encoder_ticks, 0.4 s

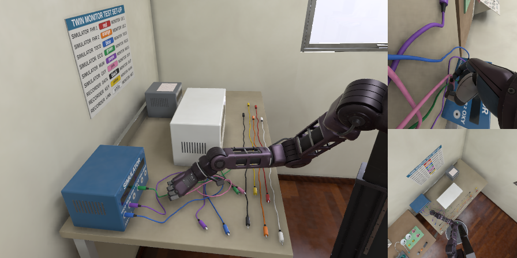R joints -25 26 52 95 41 -39 -68, 262 -621 27, 8 -75 -66, 99 11 0, 2, tips 15 28 90, 16 49 92, 5 36 58, -8 34 52, -17 33 47. Torso joints 710. Base. Camera 739 -121 666, -67 -55 -49, -61 79 -4
1763,2341,2640,3123,2509,1609,1271,2,15,28,90,16,49,92,5,36,58,-8,34,52,-17,33,47,710,0,0,2048

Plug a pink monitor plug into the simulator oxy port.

1667,2452,2688,3126,2650,1541,1202,0,16,37,86,18,39,87,5,36,54,-8,34,49,-17,33,45,710,0,0,2048
